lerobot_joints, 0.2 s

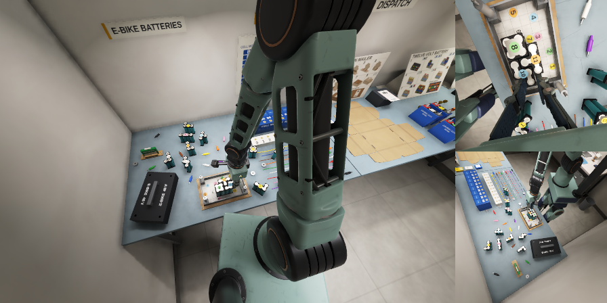R joints -20 30 9 143 -34 8 -49, 282 140 77, 1 1 -100, 93 36 1, 24. Torso joints 449. Base. Camera -9 142 753, 56 6 -83, 10 -99 0
{"j1.pos": -20.2, "j2.pos": 29.8, "j3.pos": 9.3, "j4.pos": 143.2, "j5.pos": -34.5, "j6.pos": 8.2, "j7.pos": -48.8, "grip.pos": 17, "t1.pos": 448.6, "forward.pos": 0.0, "left.pos": 0.0, "turn_left.pos": 0.0}

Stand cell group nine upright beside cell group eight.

{"j1.pos": -18.4, "j2.pos": 28.5, "j3.pos": 11.3, "j4.pos": 143.4, "j5.pos": -33.9, "j6.pos": 9.5, "j7.pos": -49.5, "grip.pos": 17, "t1.pos": 448.7, "forward.pos": 0.0, "left.pos": 0.0, "turn_left.pos": 0.0}
